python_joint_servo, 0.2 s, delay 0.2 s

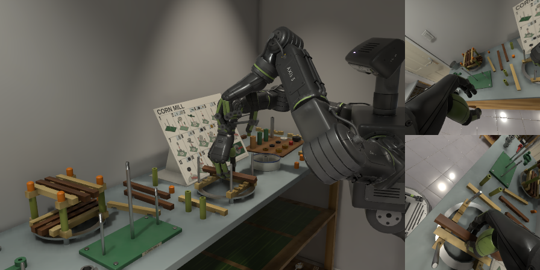R joints 102 19 -94 84 102 -78 -4, 478 -23 68, -15 -37 -92, 33 85 -40, 14, tips 15 31 124, 24 59 125, 6 60 125, -10 43 56, -22 42 51. L joints 126 62 -73 111 93 -108 53, 386 289 308, -1 1 -100, -100 -10 1, 33, tips 15 -23 125, 24 -71 125, 6 -71 125, -10 -40 66, -22 -39 59. Torso joints 261. Base. Camera 199 1220 545, 28 -92 -26, -96 -28 -2
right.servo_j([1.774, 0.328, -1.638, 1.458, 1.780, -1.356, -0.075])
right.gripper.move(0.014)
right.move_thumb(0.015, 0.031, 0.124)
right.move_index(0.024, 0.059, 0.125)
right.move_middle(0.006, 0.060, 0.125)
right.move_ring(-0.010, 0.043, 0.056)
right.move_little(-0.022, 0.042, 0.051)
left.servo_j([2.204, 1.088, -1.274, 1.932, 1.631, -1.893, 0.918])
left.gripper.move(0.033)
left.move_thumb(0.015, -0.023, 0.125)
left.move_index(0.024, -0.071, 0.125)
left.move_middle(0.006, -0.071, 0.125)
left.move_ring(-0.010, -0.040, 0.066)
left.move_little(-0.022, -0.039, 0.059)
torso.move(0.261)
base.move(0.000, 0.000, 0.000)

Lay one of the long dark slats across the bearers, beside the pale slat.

right.servo_j([1.752, 0.312, -1.653, 1.446, 1.755, -1.343, -0.071])
right.gripper.move(0.000)
right.move_thumb(0.016, 0.041, 0.121)
right.move_index(0.023, 0.053, 0.123)
right.move_middle(0.006, 0.055, 0.123)
right.move_little(-0.021, 0.041, 0.052)
left.move_thumb(0.015, -0.022, 0.125)
left.move_little(-0.021, -0.039, 0.059)
